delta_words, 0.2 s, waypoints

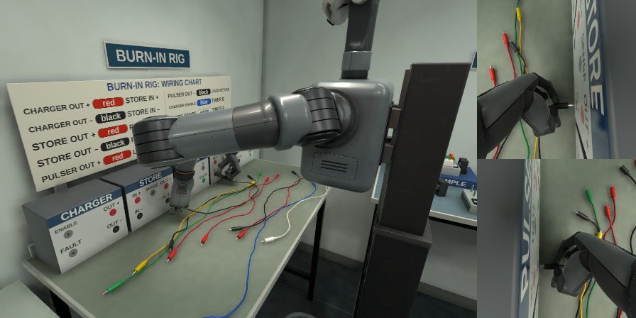R -77 465 1063, -61 78 -15, 70 61 36, 0, tips 15 35 107, 25 55 109, 6 45 63, -14 43 56. L -220 465 823, -16 77 62, 3 -63 78, 0, tips 14 -37 106, 25 -57 108, 6 -45 64, -14 -42 57. Base. Camera 495, 0 33 94, 100 0 0

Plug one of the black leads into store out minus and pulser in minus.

R right 0 open 1t503508497i499492496m500500500r500500500 L left 2 up 4 near 2 tipnear 1 cw 1t507485492i499514491m500500500r500500500 B500500500
